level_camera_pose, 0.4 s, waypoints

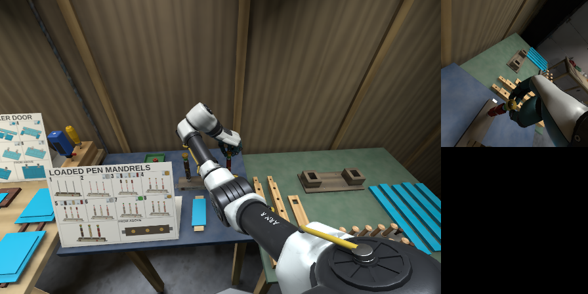R 36 555 592, 1 100 0, 99 0 16, 14, tips 9 32 123, 24 62 125, 6 60 124, -10 42 57, -22 41 51. Base. Head -33 41. Camera 1557, 0 66 75, 100 0 0
R509639398501600500599500516014t500500500i500500500m500500500r500500500l500500500 B500500500 E500500

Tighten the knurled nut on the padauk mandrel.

R509638398500600500599500516022t499495500i501505500m500505500r501500500l501499501
